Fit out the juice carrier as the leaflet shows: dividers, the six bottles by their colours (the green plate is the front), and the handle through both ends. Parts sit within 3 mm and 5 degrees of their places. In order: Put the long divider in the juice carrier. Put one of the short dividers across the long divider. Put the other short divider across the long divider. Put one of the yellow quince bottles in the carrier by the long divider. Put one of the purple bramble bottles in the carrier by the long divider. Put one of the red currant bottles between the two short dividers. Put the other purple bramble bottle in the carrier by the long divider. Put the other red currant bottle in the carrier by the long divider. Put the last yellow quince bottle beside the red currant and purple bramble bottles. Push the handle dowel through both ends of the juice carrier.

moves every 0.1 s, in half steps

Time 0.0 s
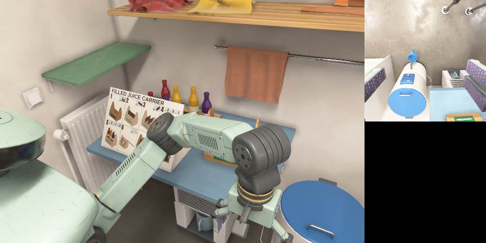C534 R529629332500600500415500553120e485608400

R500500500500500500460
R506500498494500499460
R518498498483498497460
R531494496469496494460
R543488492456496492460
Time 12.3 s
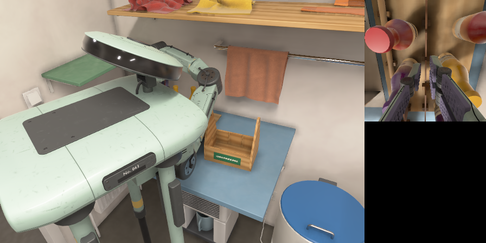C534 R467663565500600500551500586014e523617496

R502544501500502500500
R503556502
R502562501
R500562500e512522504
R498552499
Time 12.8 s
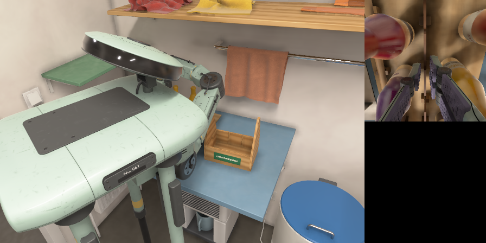C534 R467678565500600500551500586014e526623497

R500544500
R500528500
R500514500
hold
hold
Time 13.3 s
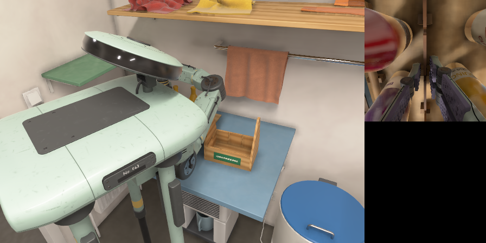C534 R467685565500600500551500586014e527626498

R500500500500500500486
hold
hold
hold
hold
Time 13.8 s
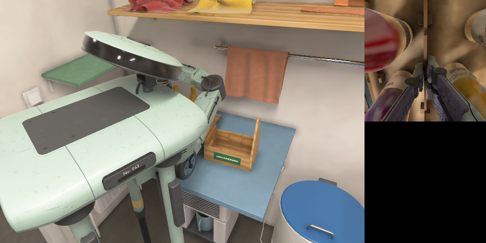C534 R467685565500600500551500586004e527626498

hold
hold
hold
R500486500
R503470500
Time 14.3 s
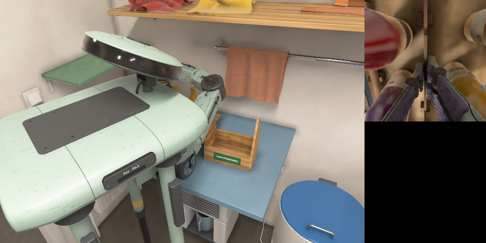C534 R467683565500600500551500586003e527625498

R504452498
R510438497e497468488
R530426490
R553418479
R569430466
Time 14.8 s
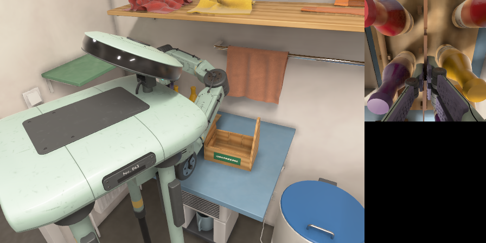C534 R476665562500600501551500586003e530617493

R578448455e556470444
R587462445498502499500e564472433
R589474439498506499500e566482430
R589486436498510499500e566490424
R590494432497512500500e565494418
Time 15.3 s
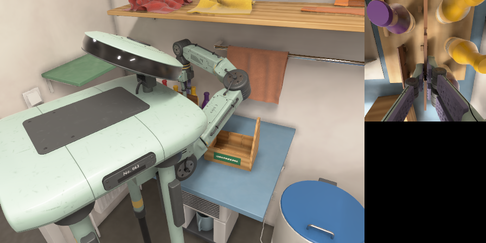C534 R499657546500600501556499583003e547611474

R589500429497514500500e561498413
R589502426499514502500e557498408
R583502424499516502500
R578500424498516499500
R580500422498516499500
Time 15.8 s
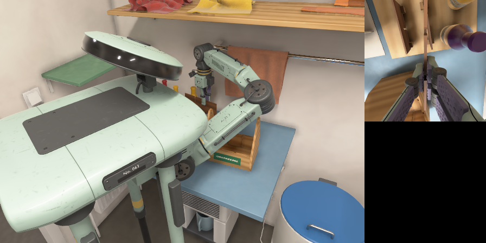C534 R522657526500600501567499575003e562611449

R582500422497518500500
R584500423497518500500e525508402
R584502423498516499500e518508401
R579502419498514499500e513514401
R575502414499516502500e508518402
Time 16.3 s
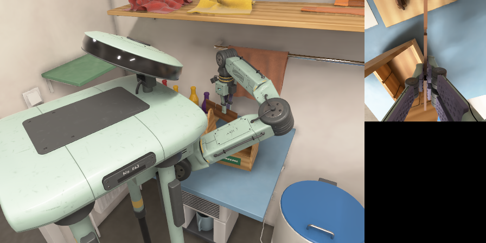C534 R544657505500600501577499564003e569614422

R563502410499514502500
R551504403498512499500
R529506402498508499500
R513510405
R496514425497502500500e483516425
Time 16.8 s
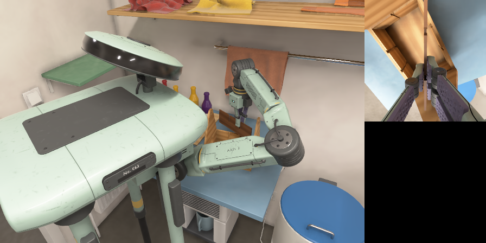C534 R553659479500600501582499557003e567621395

R485518449497502500500e477496446
R486522472e479486465
R493522490e485486479
R498514499e495494494
R500508500e498498496
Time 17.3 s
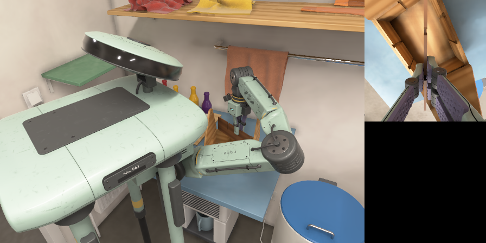C534 R551663474500600500582500557003e563619386

hold
hold
hold
R500502503500492500500
R502506504502482501500
R504506505502472501500
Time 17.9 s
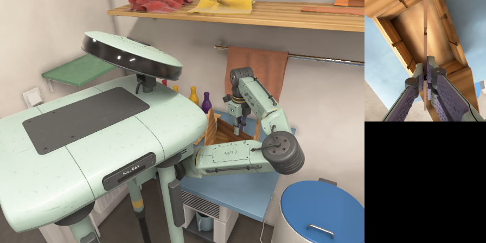C534 R551664475500600500579500562003e564621387

R505506506500466500500
R504504508498462499500
R504506508500462500500
R504506508500464500500
R502506507500466500500
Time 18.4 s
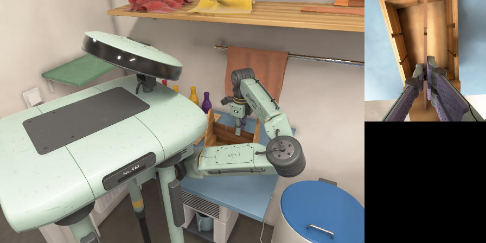C534 R552666476499600500554500584003e568627390

R502508504500476500500e502504504
R503510502500488500500e495490494
R502510501e493486492
R500512500501498498500e492486491
R500518500e496496492
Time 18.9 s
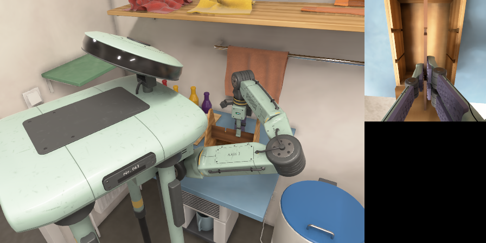C534 R552669477500600500543500590003e567625390

R500524500e501506496
R500530500e502512497
R500532500
R500532500
R498532499
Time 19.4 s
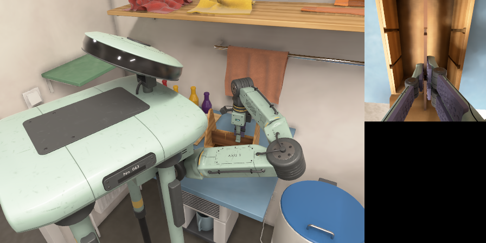C534 R553677477500600500543500590003e567628389

R500532500
R500530500
R500526500
R500522500
R500514500
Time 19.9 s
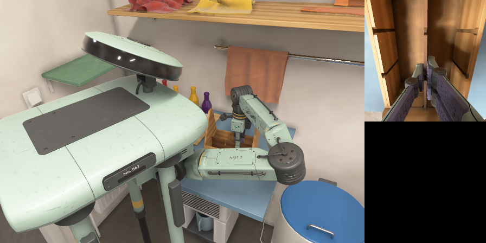C534 R553685477500600500543500590003e568632388

R500508500
hold
hold
R500500500499500502510
R500500500499500502508
